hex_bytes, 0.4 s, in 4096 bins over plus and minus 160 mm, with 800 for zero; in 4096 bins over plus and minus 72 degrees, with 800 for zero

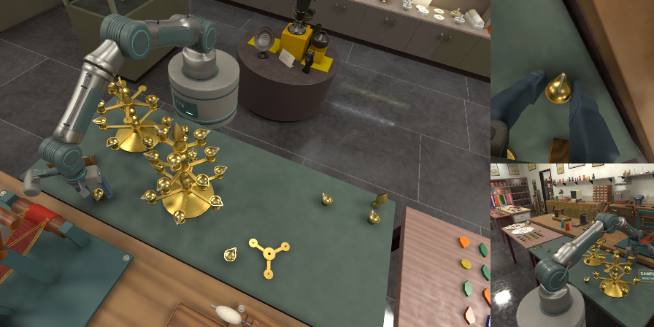R -458 862 448, -2 100 0, -95 -2 -31, 44. Base. Camera 878, 7 81 59, 100 -9 0

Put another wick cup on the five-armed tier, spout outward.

7F87FE77F800800800A22800800800
